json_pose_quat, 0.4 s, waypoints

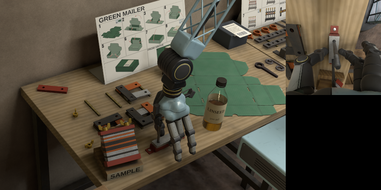R 414 290 35, -3 -1 -100, -100 -2 3, 32, tips 0 -29 174, 30 95 176, 0 27 177, -30 95 176. Base. Camera -395 1070 1030, 62 -51 -60, -58 -81 8
{"arm": {"position": [0.414, 0.290, 0.035], "rotation": [0.013, 0.713, -0.701, -0.010], "gripper": 0.032, "thumb": [0.000, -0.029, 0.174], "index": [0.030, 0.095, 0.176], "middle": [0.000, 0.027, 0.177], "ring": [-0.030, 0.095, 0.176]}, "base": [0.000, 0.000, 0.000]}

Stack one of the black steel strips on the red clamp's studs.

{"arm": {"position": [0.414, 0.290, 0.069], "rotation": [0.013, 0.687, -0.727, -0.010], "gripper": 0.036, "thumb": [0.000, -0.030, 0.175], "index": [0.030, 0.118, 0.162], "middle": [0.000, 0.028, 0.177], "ring": [-0.030, 0.118, 0.162]}}
